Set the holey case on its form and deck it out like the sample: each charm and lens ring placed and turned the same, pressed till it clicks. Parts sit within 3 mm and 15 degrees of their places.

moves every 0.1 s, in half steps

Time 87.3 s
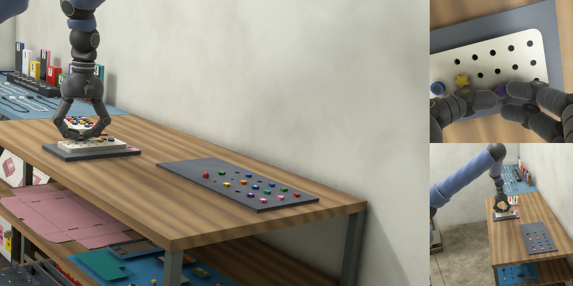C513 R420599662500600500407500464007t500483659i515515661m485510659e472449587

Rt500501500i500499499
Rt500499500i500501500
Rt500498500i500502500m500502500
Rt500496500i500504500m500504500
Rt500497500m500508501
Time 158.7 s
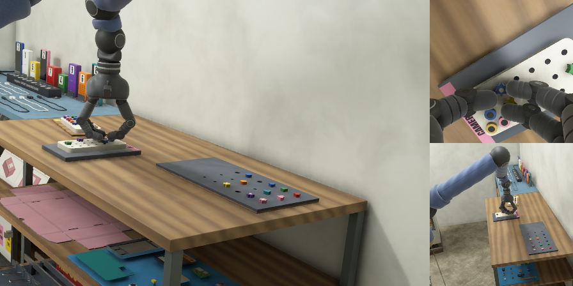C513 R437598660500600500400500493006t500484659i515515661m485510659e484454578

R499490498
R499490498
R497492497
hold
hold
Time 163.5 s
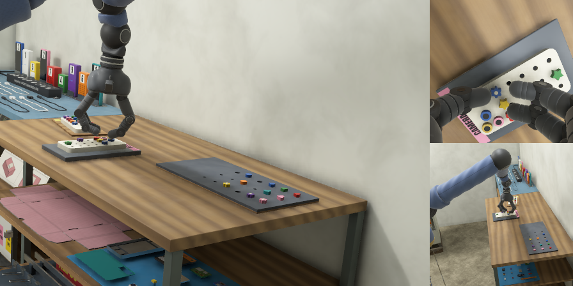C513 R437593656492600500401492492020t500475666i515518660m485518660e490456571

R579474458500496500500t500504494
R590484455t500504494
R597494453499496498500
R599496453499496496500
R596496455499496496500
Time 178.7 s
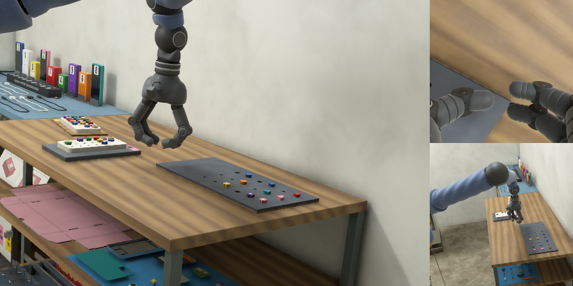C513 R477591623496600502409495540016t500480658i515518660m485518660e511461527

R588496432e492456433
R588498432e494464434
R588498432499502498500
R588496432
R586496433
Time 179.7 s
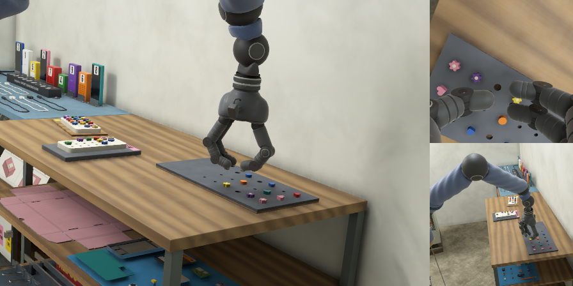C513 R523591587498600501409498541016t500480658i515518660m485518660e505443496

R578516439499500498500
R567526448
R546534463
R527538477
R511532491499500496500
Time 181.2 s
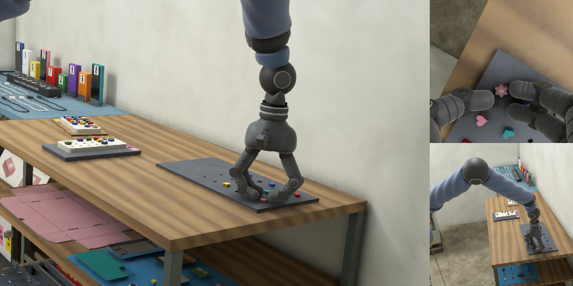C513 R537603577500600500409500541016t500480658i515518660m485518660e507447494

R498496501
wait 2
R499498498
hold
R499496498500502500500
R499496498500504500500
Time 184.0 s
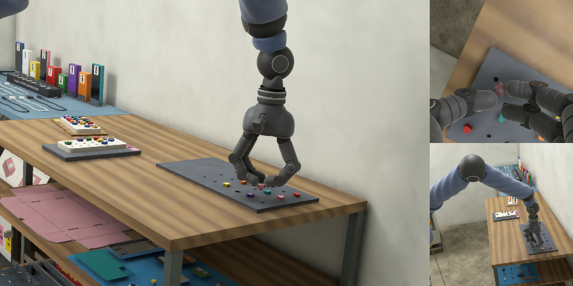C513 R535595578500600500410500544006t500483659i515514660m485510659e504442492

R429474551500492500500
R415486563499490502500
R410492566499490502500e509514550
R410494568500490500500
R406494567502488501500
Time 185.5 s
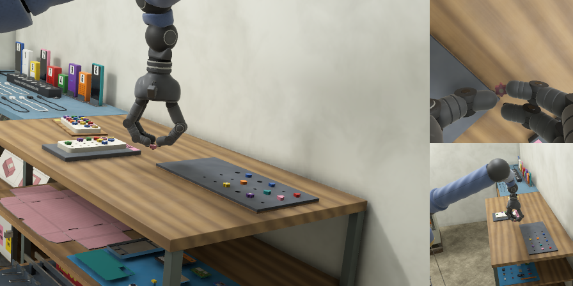C513 R470591629500600499401500516006t500483659i515514660m485510659e508459537

R435494546502492501500
R432496549502492501500
R429496552501492502500
R424496553501490502500
R417496557502490501500
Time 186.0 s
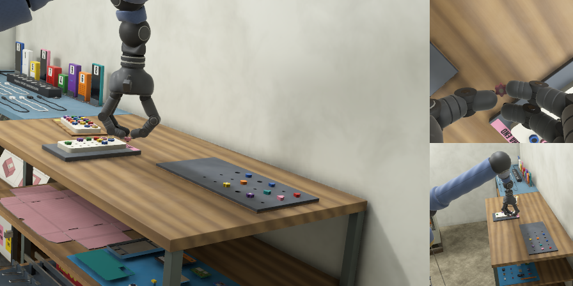C513 R452591643500600499400500508006t500483659i515514660m485510659e498454556

R412498562502490501500
R413502563502490501500e443496584
R422506555501492502500e450506573
R440510543501494502500e461508557
R456512531501494502500e468508545
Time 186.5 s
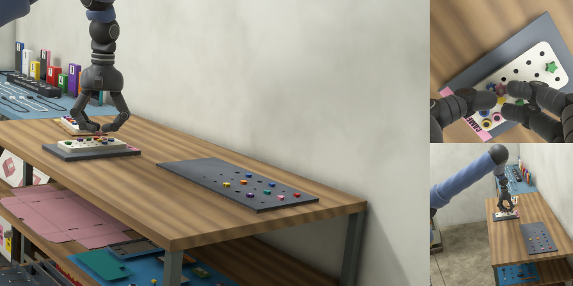C513 R432593659500600499400500500006t500483659i515514660m485510659e482451577

R475514516e484512529
R488516505e495514517
R496512499502500501500e502516509
R498506499
R499502498
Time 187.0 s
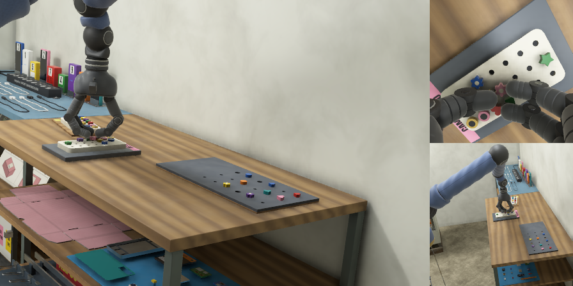C513 R429597661500600500400500498006t500483659i515514660m485510659e479452582

hold
hold
hold
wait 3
R499496496
hold
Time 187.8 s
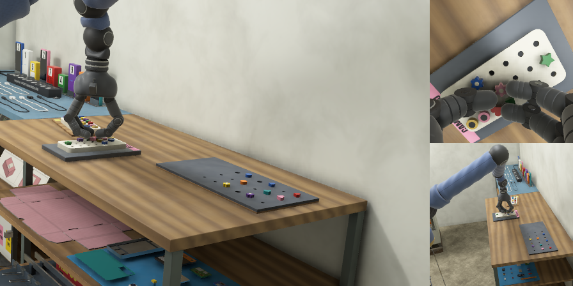C513 R429597661500600500400500498006t500483659i515514660m485510659e480453581

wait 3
R499498498
R499500498
R499502498
R499502498
hold
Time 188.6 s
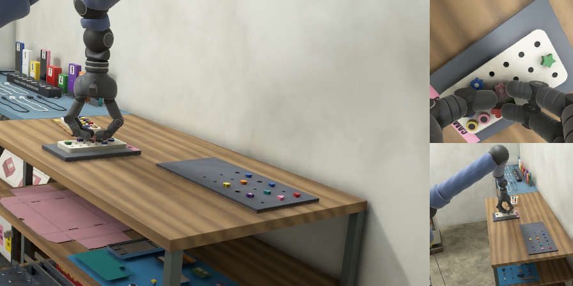C513 R429598661500600500400500498006t500483659i515515660m485510659e480453582

R499498498
hold
hold
Rt500501500i500498499
Rt500499500i500499500
Rt500498500i500502500m500502500
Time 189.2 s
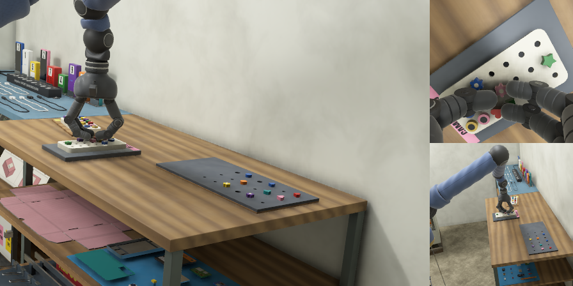C513 R429598661500600500400500498006t500483659i515515660m485510659e480453582

Rt500497500i500503500m500503500
Rt500496500i500505500m500505500
Ri500503500
Rm500502500
hold
R499494498t500501500m500503500
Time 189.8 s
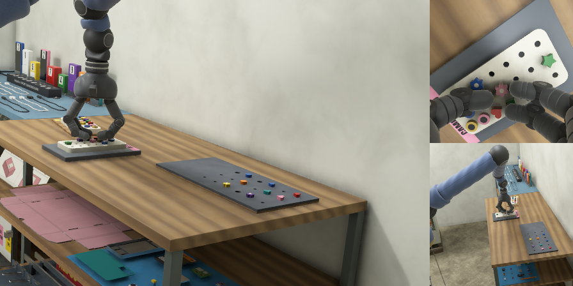C513 R429598661500600500400500498015t500479659i515519660m485515659e480453582

R499486498
R493484496499500502500m500503501
R482486491500500506500
R478494490501500511500
R480498490501500511500
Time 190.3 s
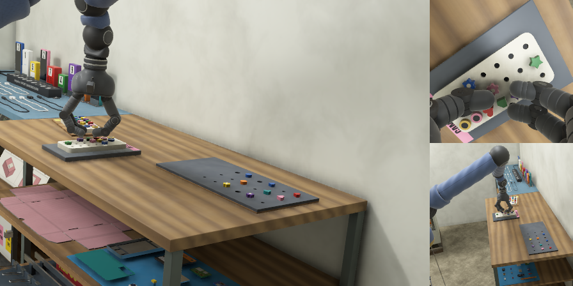C513 R426596660494600500400494498016t500480658i515519660m485518660e482454579

R486504492500500508500
R491510495
R497514497
R499516498
R499520498
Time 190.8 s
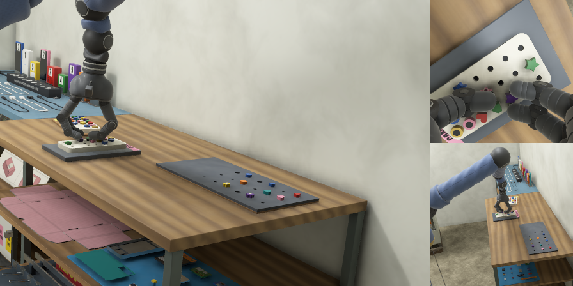C513 R424599659492600500400492498013t500482656i515519660m485518660e483456579

R499522498t500497504
R501524498
Rt500496506
Rm500500502
Rt500495507
Rt500494508
R499518498t500493509m500500503
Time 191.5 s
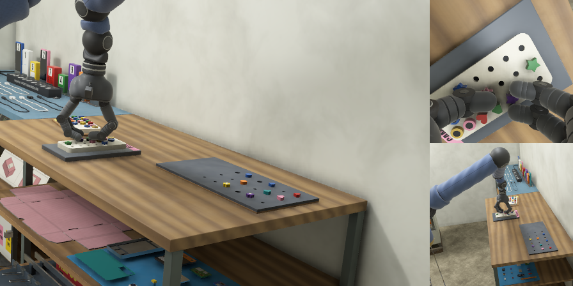C513 R425599659493600501400493498014t500483655i515519660m485519659e483456580

R499510498
R501496496t500492509m500500503
R504478495t500491508
R520464487499502502500t500491507m500500501
R543460475500504500500t500495503m500500499
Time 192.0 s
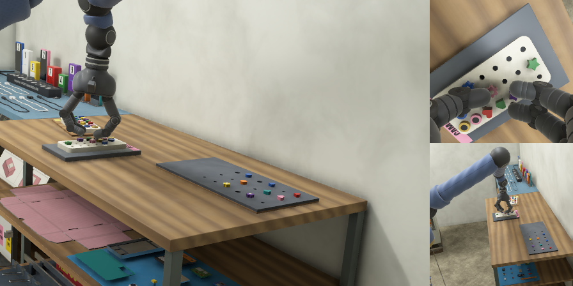C513 R427595658492600500400492499022t500474664i515519660m485519662e485455577

R567464463500508500500t500503496m500500498
R585476456499508498500t500505495
R597488453499510498500t500505495m500500499
R599494451499510498500
R599498451499512496500
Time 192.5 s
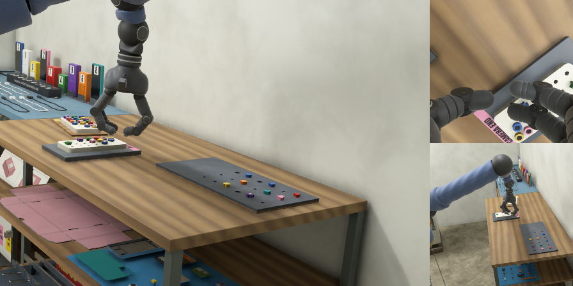C513 R451591646492600501401492507017t500480659i515519660m485519660e500459557

R592498454499512496500
R587496456499512496500
R585496458499510496500e531518442
R584496460499510496500e505470452
R591496457497512495500e487436457
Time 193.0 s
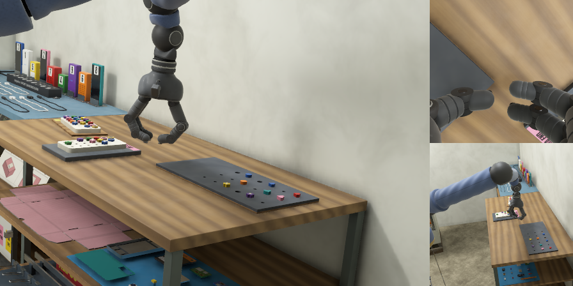C513 R473591636494600501402494517016t500480659i515519660m485519660e509464539

R597494451497512495500e493450450
R602496450499512496500e506480443
R604496451501512496500e510490445
R604496449499514496500e505488452
R600496449499512496500e501486459
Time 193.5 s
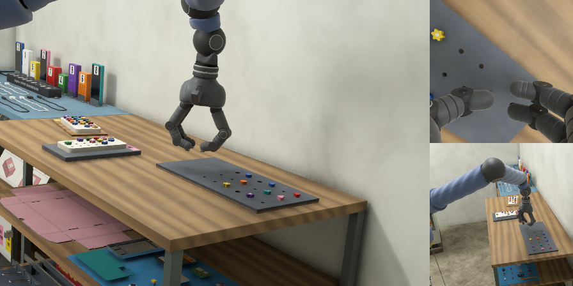C513 R500591622497600501404497529016t500480659i515519660m485519660e509455523

R599500451499512496500e500488465
R599502451499512496500
R594512454499510498500
R583524457499508498500
R561534469499506498500
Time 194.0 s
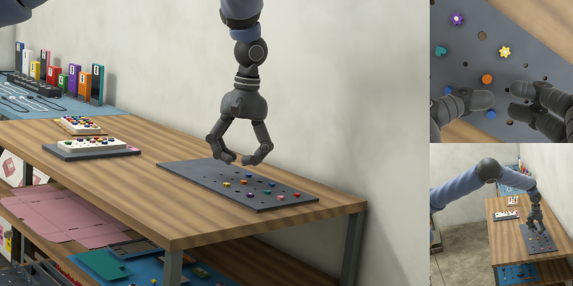C513 R522594612498600500407498536016t500480659i515519660m485519660e509452515

R535538481499506496500
R515534490
R504526495
R499514498
R499508498
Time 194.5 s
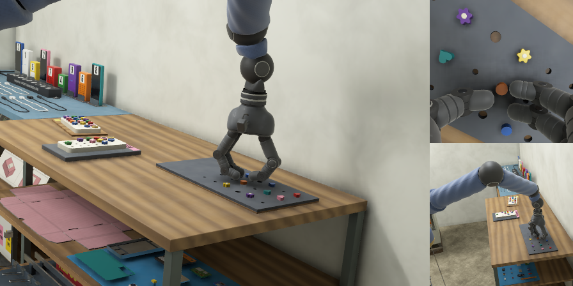C513 R528602609500600500408500539016t500480659i515519660m485519660e511456515

R499504498
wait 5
R498496499
hold
hold
R496496499t500501500i500498500m500498500
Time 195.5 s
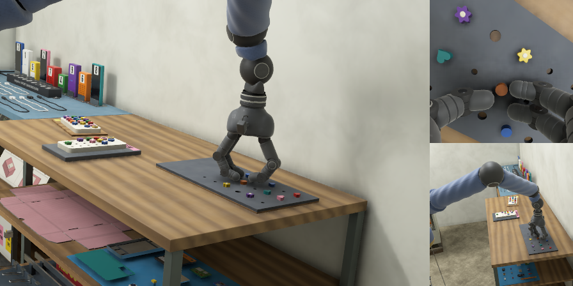C513 R528603609500600500408500539016t500480659i515519660m485519660e511457516

Rt500504500i500494500m500495500
Rt500504500
Rt500504500i500494500m500495500
Rt500504500i500494500m500495500
Rt500499499i500499499m500495500
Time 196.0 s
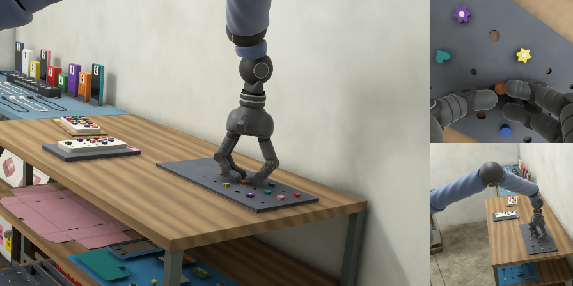C513 R527603609500600500408500539007t500483660i515514662m485512660e511457516

Rt500499499m500495500
Rt500502499i500497498m500500499
Rt500503499i500497499m500501499
hold
hold
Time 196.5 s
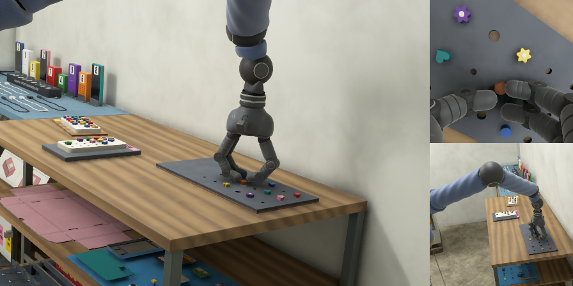C513 R527603609500600500408500539006t500483659i515513661m485510659e511457516

hold
hold
hold
hold
R498480499
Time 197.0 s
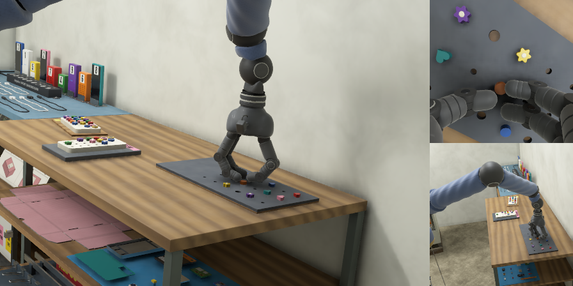C513 R527603609500600500408500539006t500483659i515513661m485510659e511457516

R498462501
R486450504
R473448509
R448456521
R429468532
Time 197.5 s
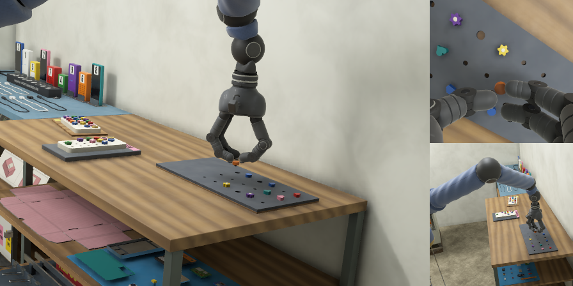C513 R520592613500600500408500539006t500483659i515513661m485510659e509452515

R411482541e502512538
R404490545e502518544
R400494544
R399496546
R400496544
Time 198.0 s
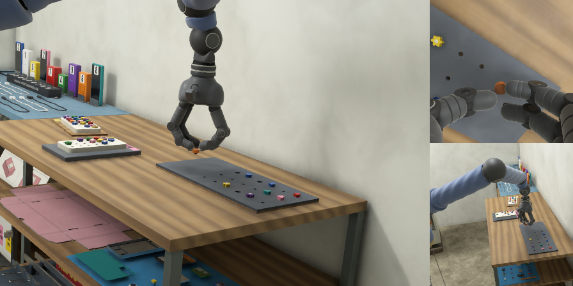C513 R496590626501600500408501539006t500483659i515513661m485510659e509456525

R399496546
R400498544e492520564
R400498544e491526566
R404496543e488522565
R409496541501500502500e479508565
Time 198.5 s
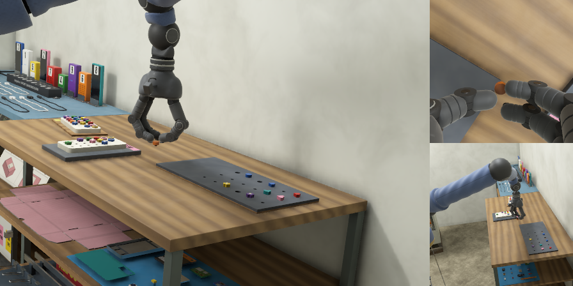C513 R473590637501600500408501539006t500483659i515513661m485510659e507460542

R409496541
R404496543
R399498546
R401498547
R409500541
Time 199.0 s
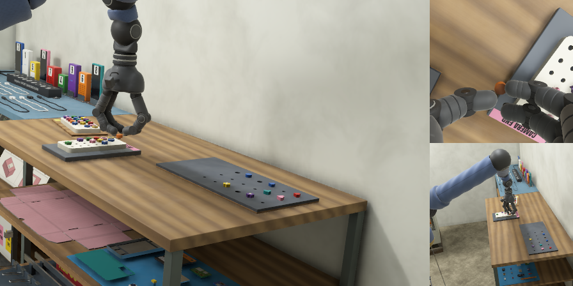C513 R446591651501600500408501539006t500483659i515514661m485510659e494454563

R419504535
R438510526
R453514520
R471514513
R486516504
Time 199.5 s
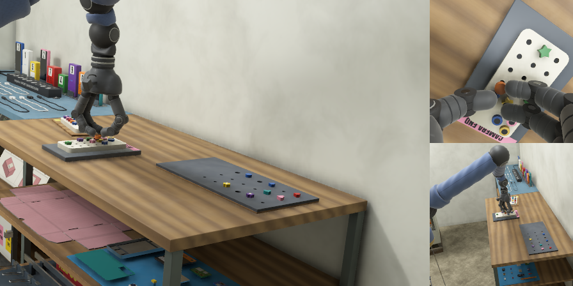C513 R434595657500600500408500539006t500483659i515514661m485510659e484452576

R496512499
R499508498
R499502498
hold
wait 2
R499498498
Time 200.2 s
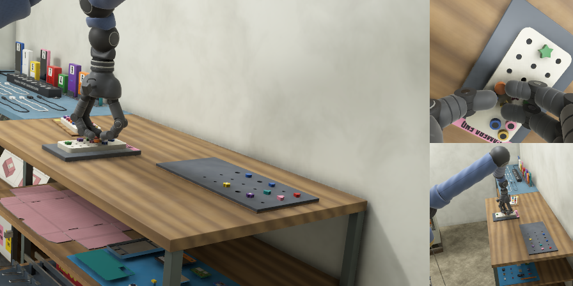C513 R433597657500600500408500539006t500483659i515513661m485510659e484453577

R499500498
R499502498
R499502498
hold
R499498498
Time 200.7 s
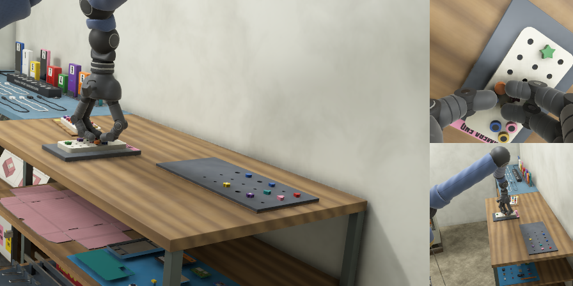C513 R434598657500600500408500539006t500483659i515513661m485510659e484454577

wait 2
Rt500501499i500498499
Rt500499500i500499500
Rt500498500i500502500m500502500
Rt500497500i500503500m500503500
Rt500496500i500506500m500507500
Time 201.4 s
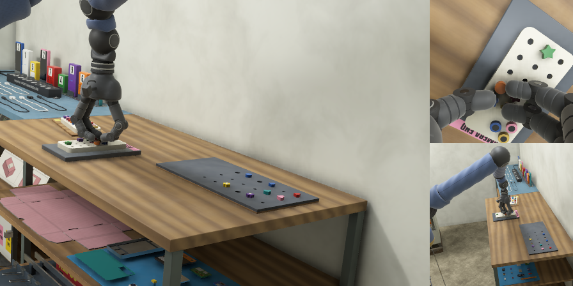C513 R434598657500600500408500539009t500481659i515515661m485512659e484454577

Rt500498500
Ri500503499m500505501
hold
R497494497t500501500i500500499
R497488497
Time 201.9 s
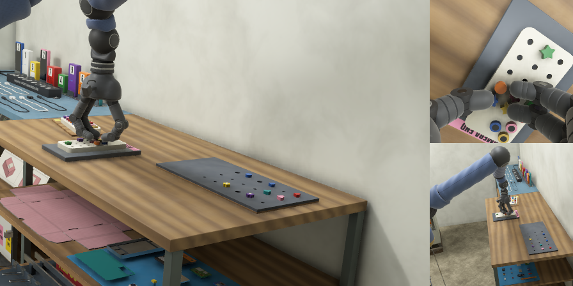C513 R433598657500600500408500539016t500480659i515519660m485518660e484454577

R492486498501500502500
R482488497502500507500
R476494495504500509500
R478498496504500509500
R485504496502500507500
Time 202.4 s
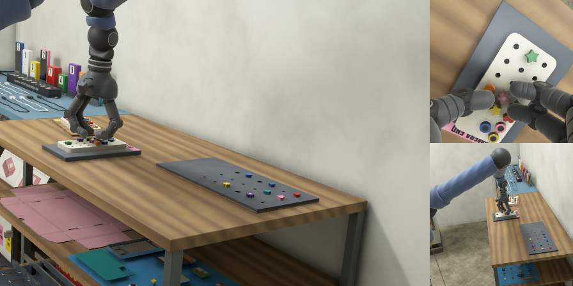C513 R429596657494600503408493539016t500480659i515519660m485518660e487455574

R492510498
R496516499
R499516498
R499520498
R499524498t500497503
